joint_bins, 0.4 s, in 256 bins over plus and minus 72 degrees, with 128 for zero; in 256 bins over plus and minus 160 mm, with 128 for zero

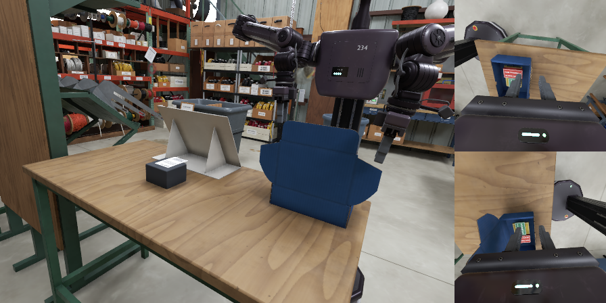R joints 115 47 -115 121 -72 12 73, 411 -166 280, 0 7 -100, -100 0 0, 36. L joints 102 32 -113 78 -71 20 47, 566 173 246, -3 -14 -99, 100 0 -3, 36. Torso joints 894. Base. Camera 1330 158 427, -82 -50 -29, -54 84 6

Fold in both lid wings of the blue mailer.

123 121 126 98 131 136 107 83 128 127 128 126 128 129 127 84 128 128 128 128
